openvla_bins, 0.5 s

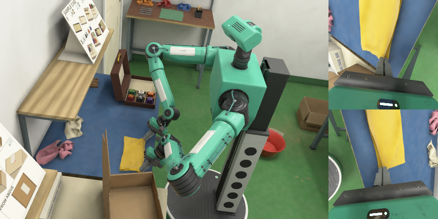R -102 157 1760, -67 65 35, -74 -56 -38, 2. L -108 296 1582, -67 65 36, 74 56 38, 2. Base. Camera 2007, 13 -78 -61

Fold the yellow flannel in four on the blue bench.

132 125 126 128 128 128 36 133 126 125 128 128 128 36 128 128 128
